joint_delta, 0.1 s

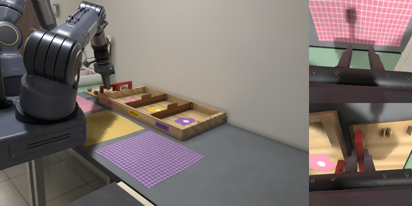R joints -45 88 -3 38 -23 61 55, 530 243 839, 20 0 -98, 0 100 0, 13. L joints 2 24 -29 130 -35 19 95, 301 356 854, 0 10 -100, -100 0 0, 36. Torso joints 533. Base. Camera -217 -819 1192, 68 66 -31, 71 -70 6

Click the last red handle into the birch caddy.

R497486501507501507499487 B500500500
